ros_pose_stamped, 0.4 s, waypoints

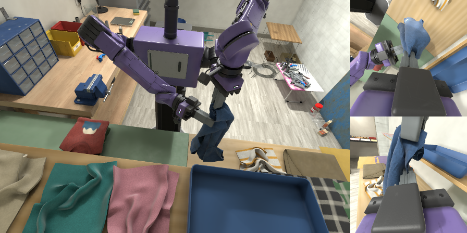R 492 206 1185, 51 86 -3, 82 -47 34, 3. L 483 207 1274, 0 0 -100, 87 50 0, 5. Base. Camera 913 91 1686, -65 -2 -76, -11 99 6
right_pose: {position: {x: 0.4921, y: 0.2064, z: 1.1855}, orientation: {x: -0.551, y: -0.458, z: -0.656, w: 0.237}}
right_gripper: {position: 0.0027}
left_pose: {position: {x: 0.4828, y: 0.2073, z: 1.2737}, orientation: {x: 0.502, y: 0.865, z: -0.001, w: 0.000}}
left_gripper: {position: 0.0050}
base: {forward: 0.0000, left: 0.0000, turn_left: 0.000}

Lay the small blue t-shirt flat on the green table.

right_pose: {position: {x: 0.4914, y: 0.2067, z: 1.1851}, orientation: {x: -0.550, y: -0.458, z: -0.657, w: 0.236}}
right_gripper: {position: 0.0024}
left_pose: {position: {x: 0.4827, y: 0.2071, z: 1.2737}, orientation: {x: 0.506, y: 0.863, z: -0.002, w: -0.001}}
left_gripper: {position: 0.0045}
